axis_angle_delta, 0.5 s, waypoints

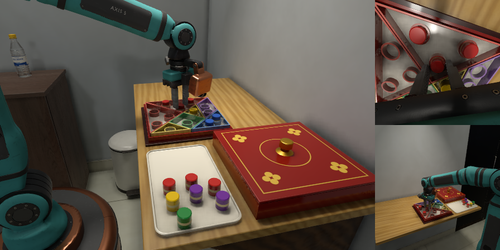R 548 192 48, 0 0 -100, 80 60 0, 33. Camera 499 -579 366, 8 88 -46, 100 -10 0

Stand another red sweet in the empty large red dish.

position: 0.0 -6.8 2.8
